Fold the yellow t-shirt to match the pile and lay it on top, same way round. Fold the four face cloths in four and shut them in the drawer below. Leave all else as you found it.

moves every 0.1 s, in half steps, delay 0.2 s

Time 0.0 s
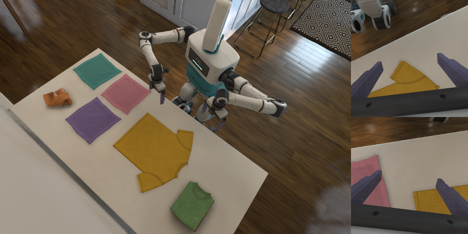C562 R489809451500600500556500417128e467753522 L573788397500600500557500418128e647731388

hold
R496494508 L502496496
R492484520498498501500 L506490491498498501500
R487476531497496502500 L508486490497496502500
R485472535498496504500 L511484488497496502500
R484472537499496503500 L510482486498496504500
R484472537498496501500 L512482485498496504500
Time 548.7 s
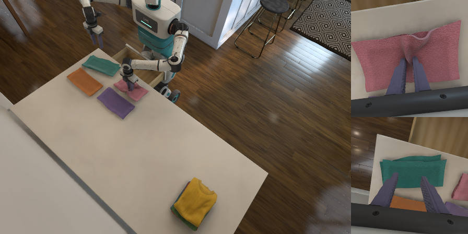C562 R381792542499600500584500446053e359744612 L440833480499600499578500438008e516758478

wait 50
L500506500
hold
hold
hold
hold
L501500502
L501498502
L501496502500502500500
L501494502
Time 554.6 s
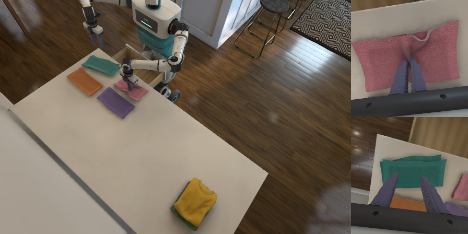C562 R381792542499600500584500446053e359744612 L440833480500600500578500438007e515757478

L501492502
L500490500
L500486500
L500482500
L500480500
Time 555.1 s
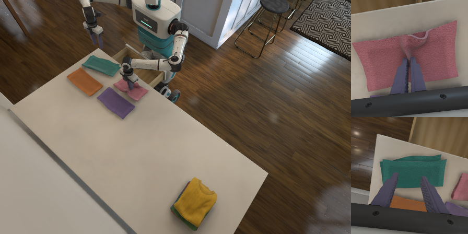C562 R381792542499600500584500446053e359744612 L440830480500600500578500437006e516756478

L500478500
L500478500
L500480500
L500482500
L500480500
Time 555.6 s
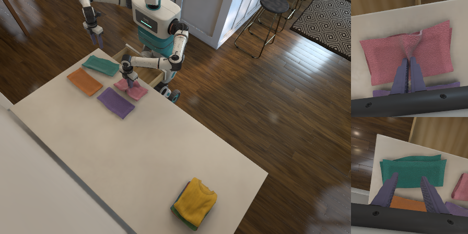C562 R381792542499600500584500446053e359744612 L441825481500600500578500437006e516754478

L500478500
L500480500
L500490500
L500498500
hold
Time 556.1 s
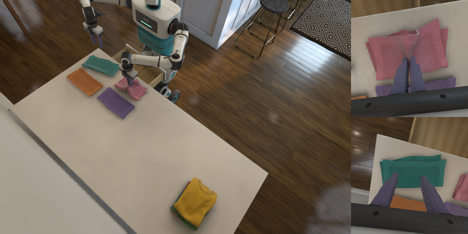C562 R381792542499600500584500446053e359744612 L441819481500600500578500437006e516752478

hold
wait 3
L500508500
L499516498
L499518498
L500518500
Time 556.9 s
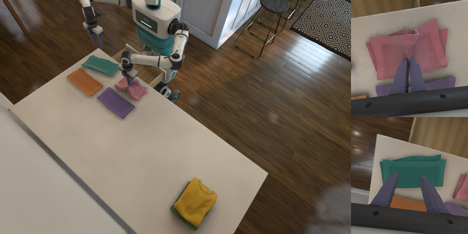C562 R381792542499600500584500446053e359744612 L441821481500600500578500437006e516753478

L500518500
L499518498
L499518498
L500518500
L500518500
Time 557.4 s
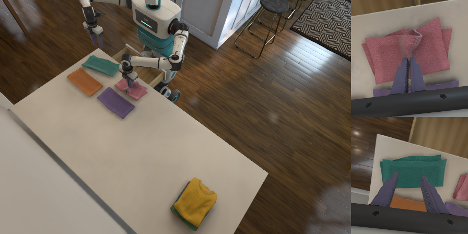C562 R381792542499600500584500446053e359744612 L440826480500600500578500437006e516755478

L499518498
L499516498
L500512500
L500512500
L500512500
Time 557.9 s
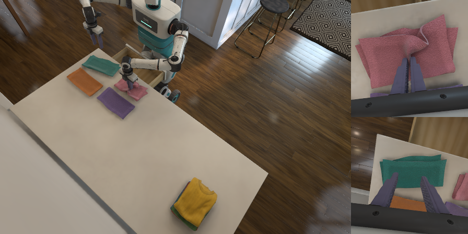C562 R381792542499600500584500446053e359744612 L440830480500600500578500437006e516757478

hold
hold
hold
L500502500501500497500
L500504500
L501504502
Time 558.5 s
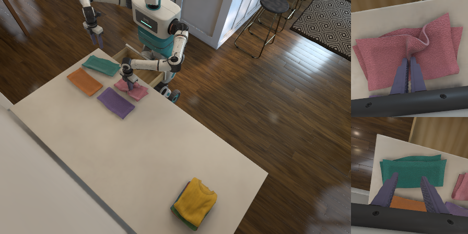C562 R381792542499600500584500446053e359744612 L440832480500600500578500437006e515758478

L501504502
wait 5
L500504500
hold
L500502500
hold
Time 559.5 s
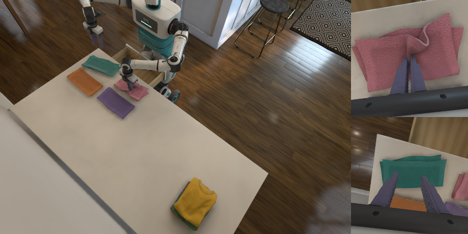C562 R381792542499600500584500446053e359744612 L440833480501600500578499437006e515758478

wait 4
L500502500500500500508
hold
hold
hold
L500502500500500500506
hold
L500504500
hold
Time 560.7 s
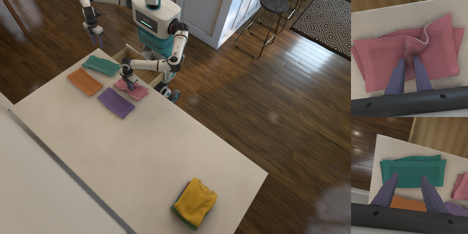C562 R381792542499600500584500446053e359744612 L440833480501600500578499437020e515758478

L500502500500500500506
hold
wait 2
L500502500500500500506
hold
hold
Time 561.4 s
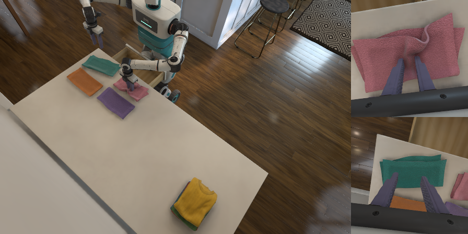C562 R381792542499600500584500446053e359744612 L440833480501600500578499437031e515758478

L500504500
L500504500500500500506
L500502500
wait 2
L500502500502500499505
hold
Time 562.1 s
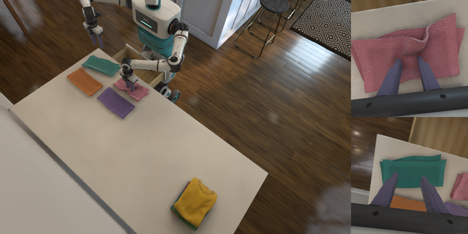C562 R381792542499600500584500446053e359744612 L440833480501600500578499437037e515758478

L500504500500500500500
hold
L500502500500500500506
hold
hold
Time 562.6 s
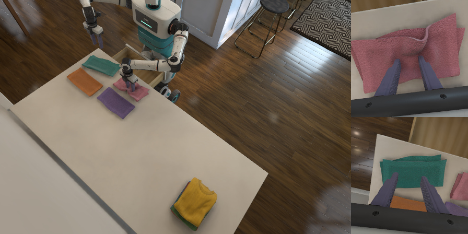C562 R381792542499600500584500446053e359744612 L440833480501600500578499437047e515758478

hold
L500502500500500500506
hold
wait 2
L500502500500500500506
hold
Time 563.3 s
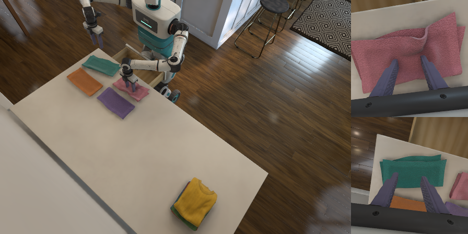C562 R381792542499600500584500446053e359744612 L440833480501600500578499437052e515758478

hold
hold
L500502500500500500504
hold
hold
hold
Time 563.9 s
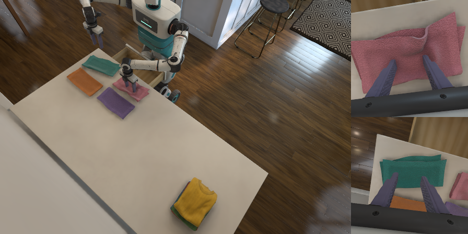C562 R381792542499600500584500446053e359744612 L440833480501600500578499437062e515758478

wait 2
L500492500
L500484500
L500478500501500502500
L500478500501500502523
L500486500
hold
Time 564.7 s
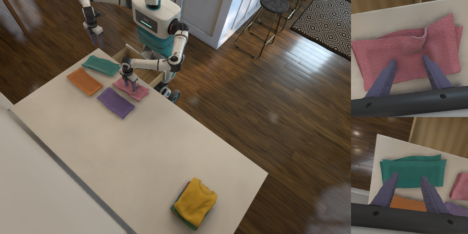C562 R381792542499600500584500446053e359744612 L440829480500600500578500437062e516756478

hold
hold
hold
hold
hold
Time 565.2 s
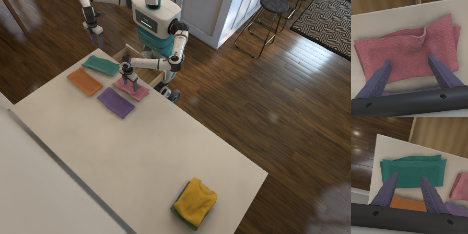C562 R381792542499600500584500446053e359744612 L440828480500600500578500437085e516756478

L500498500
hold
L500498500
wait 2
L501508502
L502518503
L504522502498498501500
L504520502
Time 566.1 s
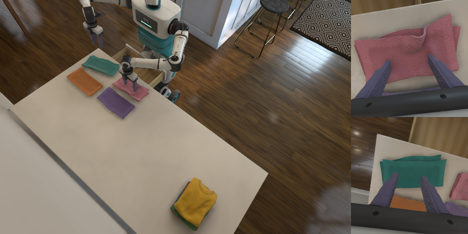C562 R381792542499600500584500446053e359744612 L441829481500600500578500437085e516757478

L503512501500500500500
L500504500
hold
hold
hold
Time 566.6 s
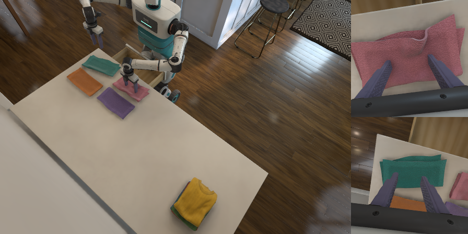C562 R381792542499600500584500446053e359744612 L441832481500600500578500438085e516758478

L500502500
L500504500
L500506500
hold
hold
L500504500
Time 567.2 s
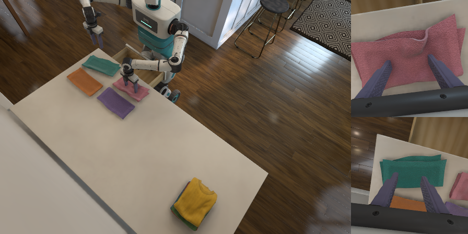C562 R381792542499600500584500446053e359744612 L441833481500600500578500438085e516758478

L500506500
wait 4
L500506500500500500494
hold
hold
hold
L501504502500500500495
hold
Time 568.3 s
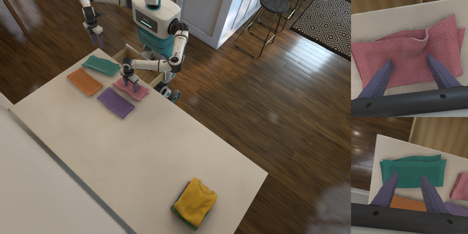C562 R381792542499600500584500446053e359744612 L441833481500600500578500438075e516758478

L502506499500500500497
hold
L501506502502500499497
hold
L501506502500500500497
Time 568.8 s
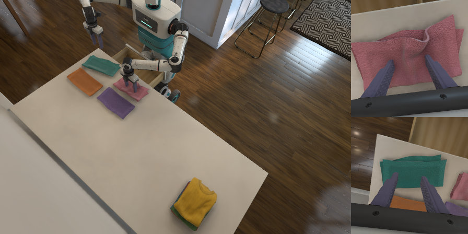C562 R381792542499600500584500446053e359744612 L441833481500600500578500438069e516758478

hold
L502506499500500500497
hold
L502506499502500499497
hold
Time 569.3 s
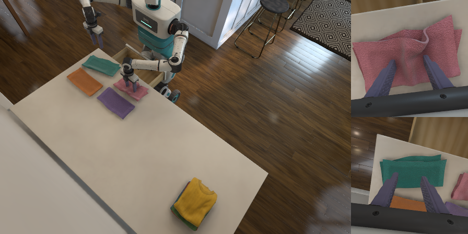C562 R381792542499600500584500446053e359744612 L441833481499600499578500438061e516758478

L501506502500500500497
hold
L501506502500500500497
hold
L502506499502500499497
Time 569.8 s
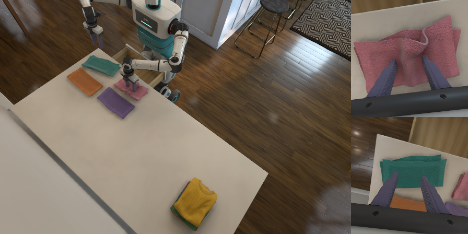C562 R381792542499600500584500446053e359744612 L441833481499600499578500438056e516758478

hold
L501508502500500500497
hold
L501506502502500499496
hold
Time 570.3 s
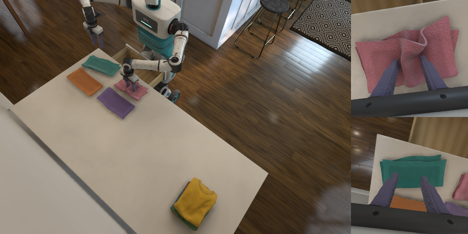C562 R381792542499600500584500446053e359744612 L441833481499600499578500438046e516758478

L502508499
hold
L501508502500500500495
hold
L501508502500500500497
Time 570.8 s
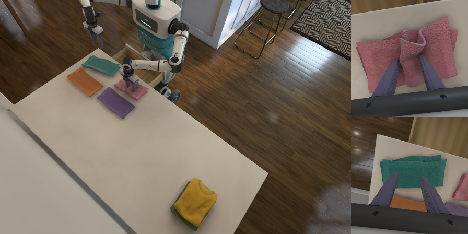C562 R381792542499600500584500446053e359744612 L441833481499600500578500438042e516759478

hold
L502506499502500499496
hold
hold
L503508501
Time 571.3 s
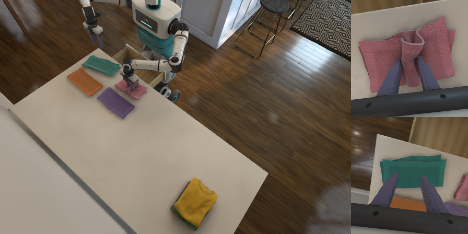C562 R381792542499600500584500446053e359744612 L441833481500600500578500438036e516759478

L503508501500500500494
hold
L500508500
hold
L500506500499500498494
hold
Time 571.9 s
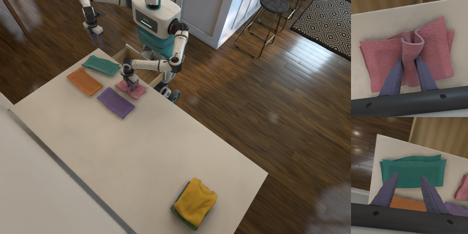C562 R381792542499600500584500446053e359744612 L441833481499600500578500438030e516759478

L503508501
hold
L502508499502500499493
hold
hold
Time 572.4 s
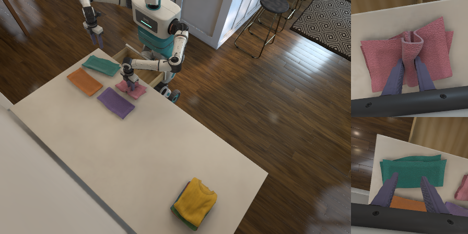C562 R381792542499600500584500446053e359744612 L441833481500600499578500438021e516758478

hold
L501508502500500500493
hold
hold
hold
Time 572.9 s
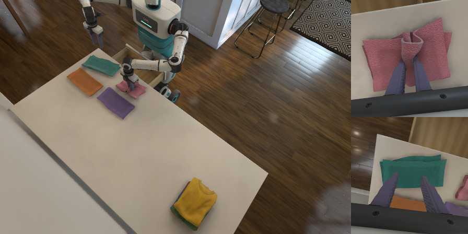C562 R381792542499600500584500446053e359744612 L441833481500600499578500438017e516758478

L502508499502500499491
hold
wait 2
L501508502500500500493
hold
L500508500500500500494
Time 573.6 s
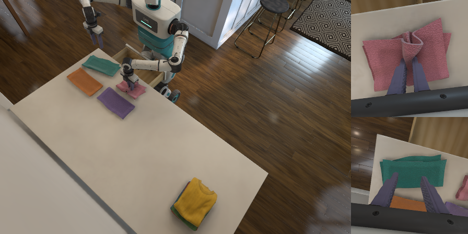C562 R381792542499600500584500446053e359744612 L441833481500600499578500438012e516758478

L500508500502502499494
L503508501502502499494
hold
hold
hold
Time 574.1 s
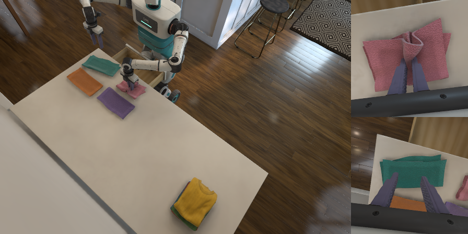C562 R381792542499600500584500446053e359744612 L441833481499600500578500437012e516758478

L500496500
L501490502
L501488502
L502482499
L502474499
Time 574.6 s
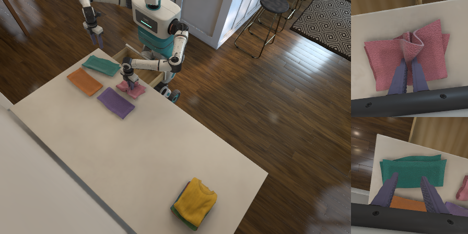C562 R381792542499600500584500446053e359744612 L441831481500600500578500437011e516758478

L500468500
L498466501
L498466501
L500466500
L500466500
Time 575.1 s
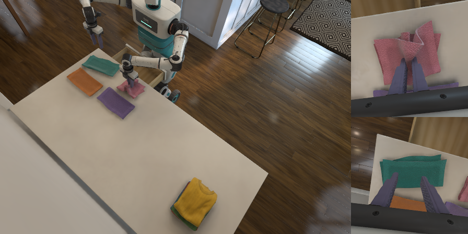C562 R381792542499600500584500446053e359744612 L441822481500600500578500437011e517754478

L500466500
L500466500
L500468500
L500466500
L501468502
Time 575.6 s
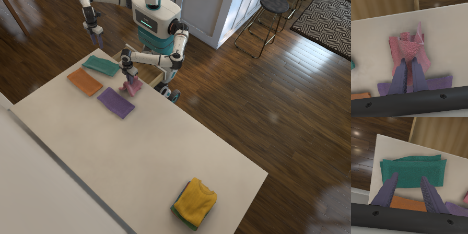C562 R381792542499600500584500446053e359744612 L441812481500600500578500437011e517750478

L501470502
L501470502
L502470503
L502470503
L501472502
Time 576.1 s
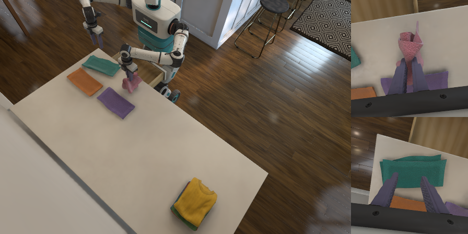C562 R381792542499600500584500446053e359744612 L442804482500600500578500437011e517746479

L501484502
L500496500
hold
hold
hold
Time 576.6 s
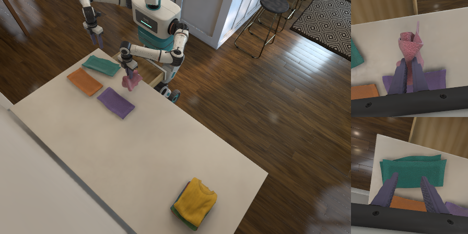C562 R381792542499600500584500446053e359744612 L442801482500600500578500437011e516745479

hold
hold
hold
hold
hold
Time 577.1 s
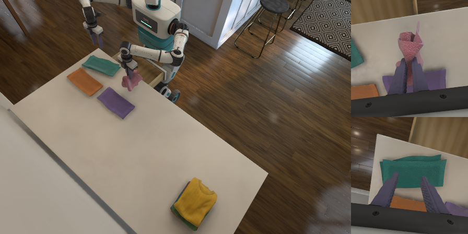C562 R381792542499600500584500446053e359744612 L442801482500600500578500437011e516745479

hold
hold
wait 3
L497498528
L494498555
L492498566501502502500
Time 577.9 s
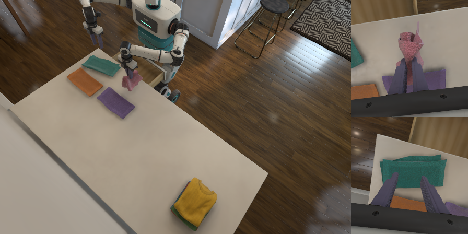C562 R381792542499600500584500446053e359744612 L442801483500600500578500438011e516745479

L492498566e491490504
L493498565504502502500
L493498565
L493500565503502501500
L492498563503502501500
